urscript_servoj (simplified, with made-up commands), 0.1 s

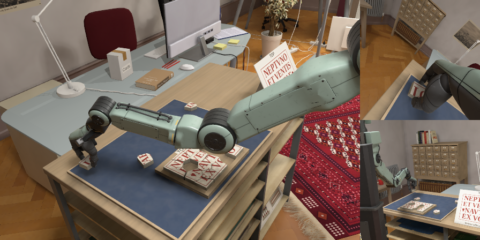R joints 0 46 53 -13 -64 21, 867 -25 77, 0 0 -100, 95 -33 1, 22, tips 19 28 148, 20 85 150, 8 53 77, -13 50 69. Torso joints 675. Base. Camera 275 681 777, 27 -79 -55, -96 -29 -5
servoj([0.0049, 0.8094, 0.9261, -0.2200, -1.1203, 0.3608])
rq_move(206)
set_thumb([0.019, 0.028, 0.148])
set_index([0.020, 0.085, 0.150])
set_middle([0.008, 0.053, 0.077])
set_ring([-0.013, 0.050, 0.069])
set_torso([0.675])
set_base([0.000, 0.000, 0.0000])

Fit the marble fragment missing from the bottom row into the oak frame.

servoj([0.0770, 0.7317, 1.1056, -0.0420, -1.1964, 0.0693])
rq_move(239)
set_thumb([0.021, 0.046, 0.145])
set_index([0.022, 0.067, 0.146])
set_middle([0.008, 0.053, 0.076])
set_ring([-0.014, 0.051, 0.067])
